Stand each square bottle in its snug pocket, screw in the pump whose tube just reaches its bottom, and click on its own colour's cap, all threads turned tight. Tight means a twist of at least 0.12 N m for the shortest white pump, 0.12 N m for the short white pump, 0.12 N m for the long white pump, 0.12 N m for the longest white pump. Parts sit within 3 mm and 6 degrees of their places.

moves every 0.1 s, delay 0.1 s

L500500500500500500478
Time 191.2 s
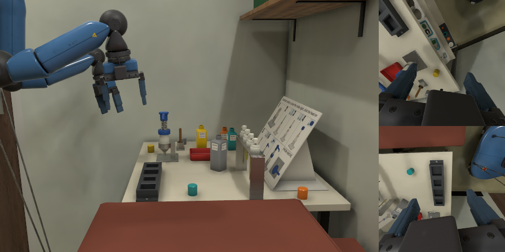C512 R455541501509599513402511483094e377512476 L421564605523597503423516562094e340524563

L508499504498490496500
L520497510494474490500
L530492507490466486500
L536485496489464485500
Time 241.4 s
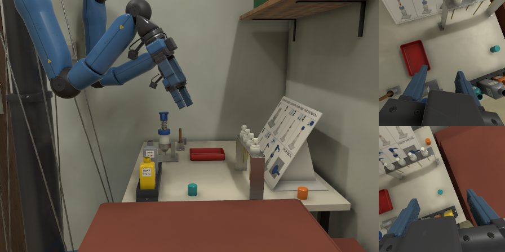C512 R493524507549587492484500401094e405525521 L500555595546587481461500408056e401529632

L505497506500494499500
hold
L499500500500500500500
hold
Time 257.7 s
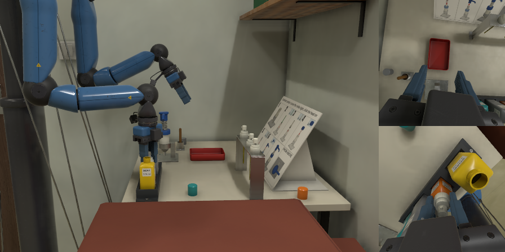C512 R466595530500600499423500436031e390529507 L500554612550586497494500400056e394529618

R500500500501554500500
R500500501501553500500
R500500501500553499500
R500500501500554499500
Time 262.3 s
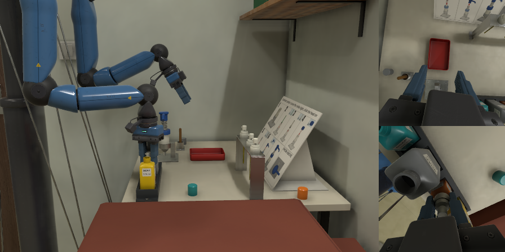C512 R466595530500600500590500457030e390529507 L500554612550586497494500400056e394529618

R499500500500551500500
R499500500500551500500
R499500500500551500500
R499500500500551500500
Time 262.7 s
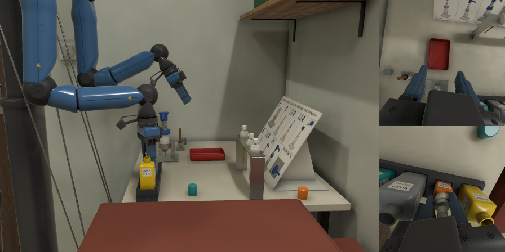C512 R466595530501600499523499403030e390529506 L500554612550586497494500400056e394529618

R499500500501551500500
R499500500501551500500
R499500501501551501500
R500500501501551501500
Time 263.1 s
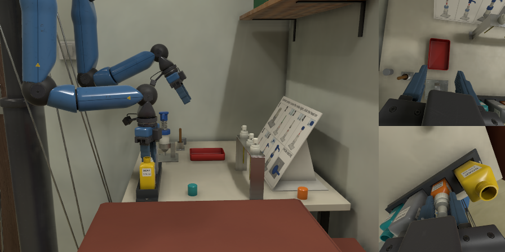C512 R466595530501600499456500410030e390529506 L500554612550586497494500400056e394529618

R500500500500552500500
R500500500500551500500
R500500501501551500500
R500500501501551500500
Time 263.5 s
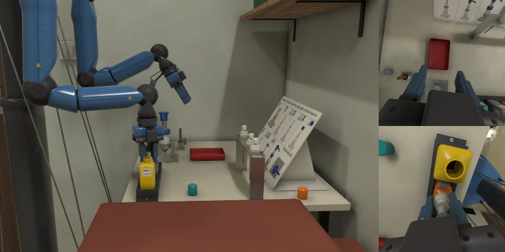C512 R466595529500600499405500468030e390529507 L500554612550586497494500400056e394529618

R500500501501551500500
R500500501500551499500
R500500501500551499500
R499500501501549500500
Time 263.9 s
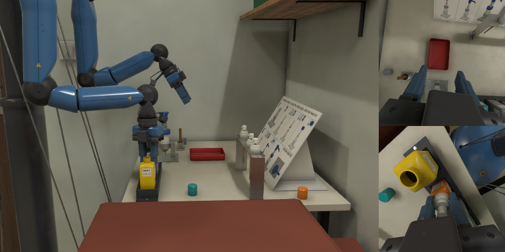C512 R466596529501600499415501553030e390529506 L500554612550586497494500400056e394529618

R500500501501536500500
R500500500500521500500
R499500500500510500500
hold
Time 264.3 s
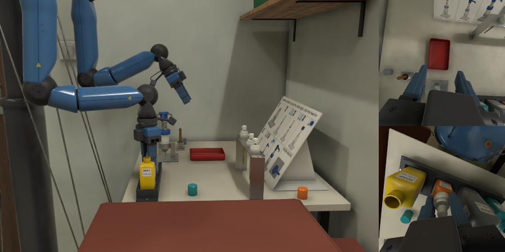C512 R466596530501600499447501585031e390529507 L500554612550586497494500400056e394529618

hold
R499500500500502501510
hold
hold
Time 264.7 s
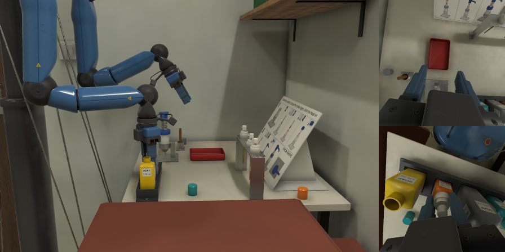C512 R466596530500600499448501585032e390529507 L500554612550586497494500400056e394529618

hold
R500497500
R500485500
R502472500501496499500
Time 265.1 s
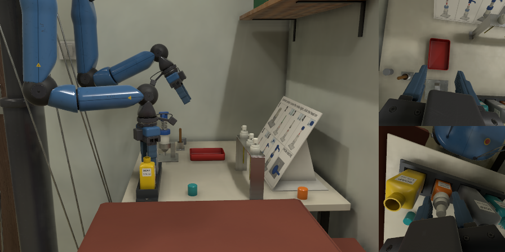C512 R466593530500600499449501586041e390529506 L500554612550586497494500400056e394529618

R509463499504479495500
R517461498506460491511
R529470495506453489500
R541480491505453487500
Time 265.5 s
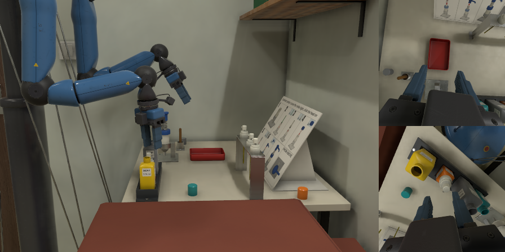C512 R474577529510599510414503551048e390529508 L499554612550586497494500400056e394529618

R547486489503453485500
R549489489501452483500
R549490490500453480500
R548490489499454478500
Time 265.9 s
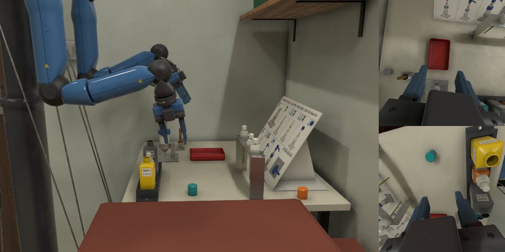C512 R495572524523594525406528482052e403529510 L500554612550586497494500400056e394529618

R547490489496454476500
R547490489494455475500
R547491488491456478500
R547492487486457480500
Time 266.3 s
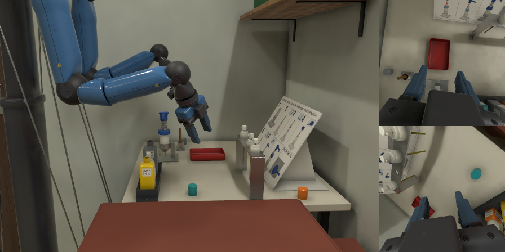C512 R517568519533587537454549426052e419528507 L499554612550586497494500400056e394529618

R547493487484458481500
R546493487483458481500
R544494487483457481500
R541495488483457482500
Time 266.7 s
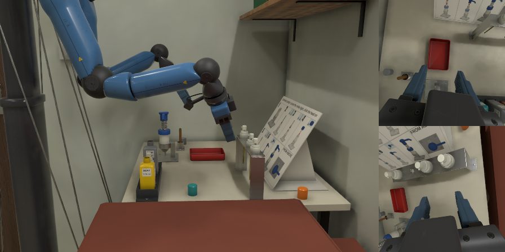C512 R537565513533586538524531408052e439521504 L500554612550586497494500400056e394529618

R533496490483458481500
R524497492484460482500
R513498496490474488500
R504499499496491496500
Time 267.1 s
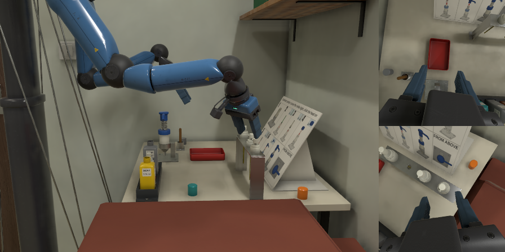C512 R549564509533586538574501433052e451514501 L500554612550586497494500400056e394529618

hold
hold
hold
hold
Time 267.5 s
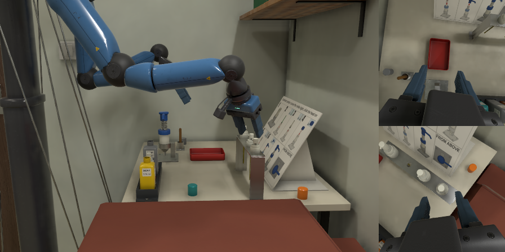C512 R549564509533587537574500433052e451514501 L499554612550586497494500400056e394529618

R504510505500500499500
R507520509
R508522510
R508520509500500500492
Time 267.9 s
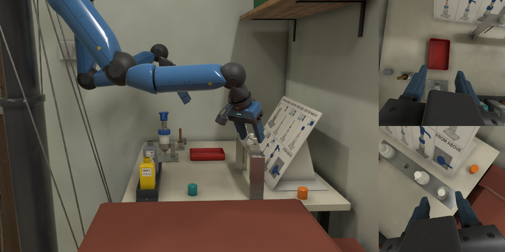C512 R551570512534586537574500433052e452514502 L500554612550586497494500400056e394529618

R507518508
R506514506
R502508504
R500502501
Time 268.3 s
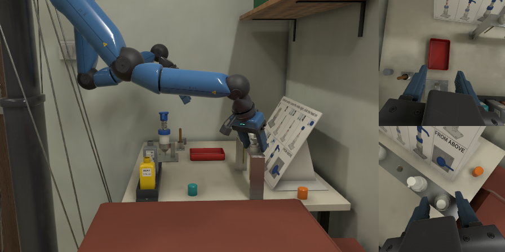C512 R554578515533586537575500433052e457510503 L500554612550586497494500400056e394529618

hold
hold
R500499500500500500475
hold
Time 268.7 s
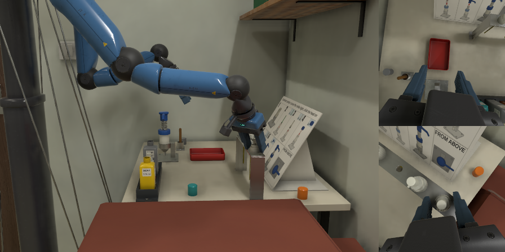C512 R554578515534586537574500433031e457510503 L500554612550586497494500400056e394529618

hold
R500498500
R500488500500500500493
R500475500500500500504
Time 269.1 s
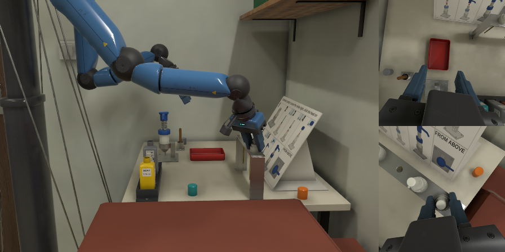C512 R554575515534586537574500433030e456511503 L500554612550586497494500400056e394529618

R499465500
R499460501
R500460501
R500464500
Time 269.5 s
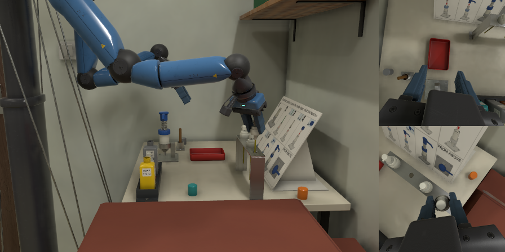C512 R554561515534586537574500433030e455512503 L500554612550586497494500400056e394529618

R500479500
R500493500
hold
hold
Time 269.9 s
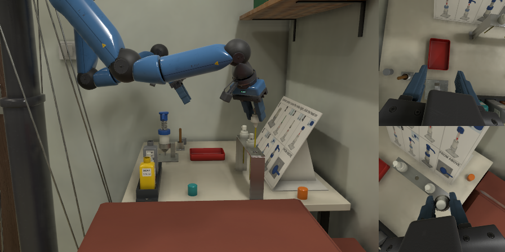C512 R554553515533586537574500433030e455511503 L500554612550586497494500400056e394529618

R486498508500496499500
R470495517500493499500
R460494523500493500500
R455493526500492501500
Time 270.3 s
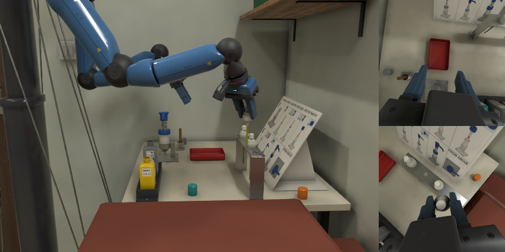C512 R543551521531586540579499439030e447517506 L500554612550586497494500400056e395529618

R453494527500492501500
R453496527501492500500
R453497528501492500500
R453497527500492501500
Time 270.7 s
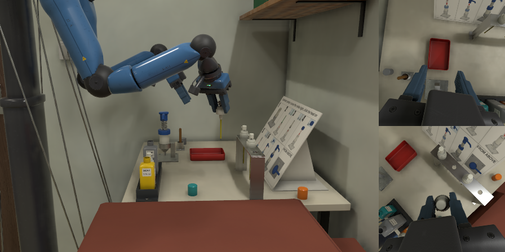C512 R525549532527586543585499448030e435523509 L499554612550586497494500400056e394529618

R453499527500492501500
R453500527501492500500
R452502527501492500500
R453504527500492501500
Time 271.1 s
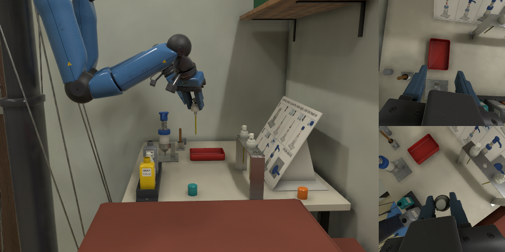C512 R501549545521586546591499459030e415528511 L500554612550586497494500400056e395529618

R454506526500492501500
R454509526500492500500
R455512526501492500500
R455515525501492501500
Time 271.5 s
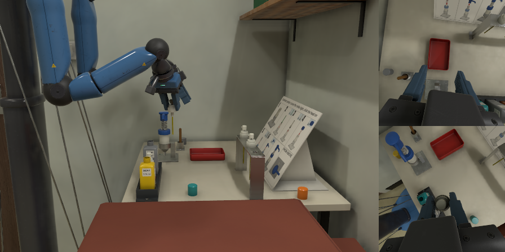C512 R481553557516587548596499471030e399529509 L500554612550586497494500400056e394529618

R458520523501493501500
R464524520500493500500
R478528512
R492531504
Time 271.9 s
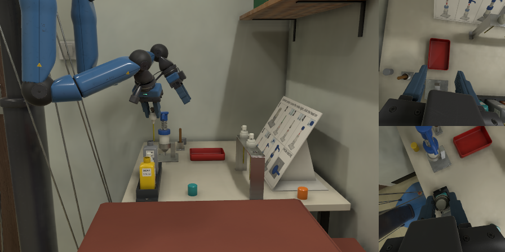C512 R466563565511587549598499480030e388528504 L499554612550586497494500400056e394529618

R498532501
R500532500
R500529500
R500524499
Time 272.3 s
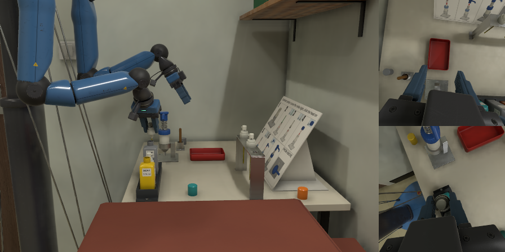C512 R466578566510587549598500480030e387528503 L500554612550586497494500400056e394529618

R500514499
hold
hold
hold
R499506499
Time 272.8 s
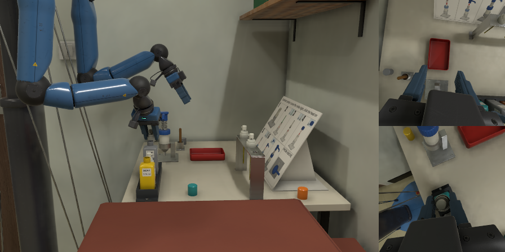C512 R466581565511587549598499479030e387528503 L500554612550586497494500400056e394529618

R499511498500499500500
R499511498
R500509499
R500508500
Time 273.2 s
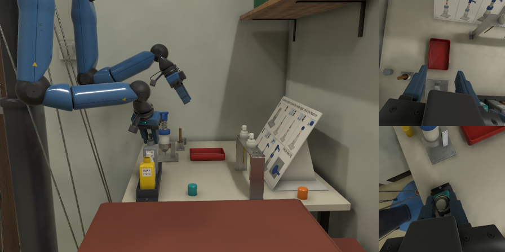C512 R465586565510587549598499480030e386528503 L500554612550586497494500400056e394529618

R500507500500500500511
hold
hold
hold
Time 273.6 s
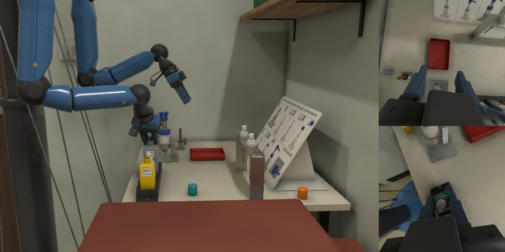C512 R465588565510587549598499480040e387528504 L500554612550586497494500400056e394529618

R500500500
hold
R500500500499500501500
R500501499493500502500
R500502499487500503500
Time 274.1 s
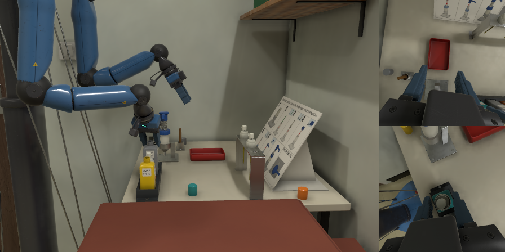C512 R465588565509588547598500480041e388528504 L499554612550586497494500400056e394529618

R500501499484500503500
R499502499483500503500
R499502499483500504500
R500501498484500504500
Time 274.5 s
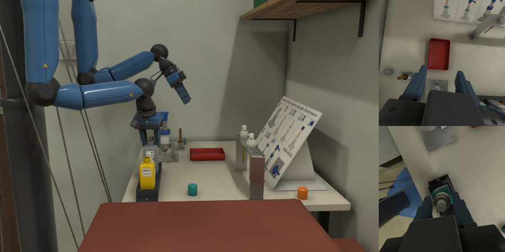C512 R465589564505597524598500480041e396529507 L500554612550586497494500400056e394529618

R500501498484500503500
R500502499485497503500
R500501500490479501500
R500500500497461500500
